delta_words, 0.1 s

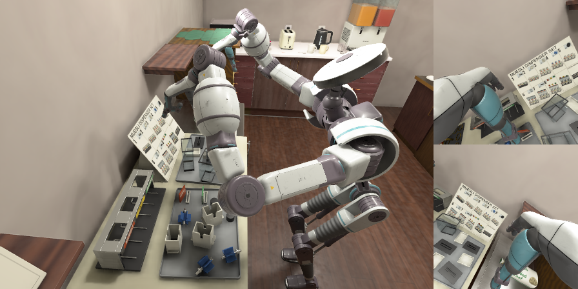R 26 435 1260, 0 100 0, -100 0 8, 119, tips 21 -14 152, 30 130 154, 6 130 155. L -136 473 837, -1 100 0, 100 1 -8, 83, tips 22 14 152, 22 -126 154, 8 -54 95. Base. Camera 867, 0 59 81, 100 -1 0

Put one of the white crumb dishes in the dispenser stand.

R right 0 L right 0 close 2t500500500i499501500m500500497 B500500500
